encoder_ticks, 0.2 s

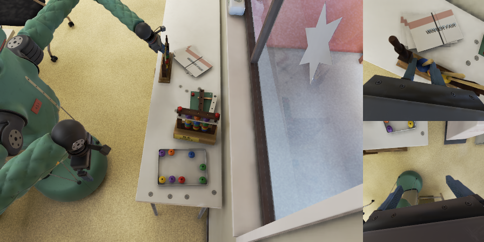R joints 7 118 20 128 128 -92 42, 470 -401 385, 0 0 -100, 0 -100 0, 110. L joints 102 68 -107 118 60 -64 63, 777 389 97, 57 5 -82, 8 -100 0, 33. Torso joints 460. Base. Camera 731 -736 1221, 7 49 -87, 99 -10 3
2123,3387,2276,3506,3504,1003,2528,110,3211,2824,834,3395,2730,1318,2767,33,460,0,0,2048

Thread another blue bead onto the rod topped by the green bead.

2123,3387,2276,3506,3504,1002,2528,110,3198,2824,832,3394,2716,1327,2774,23,460,0,0,2048
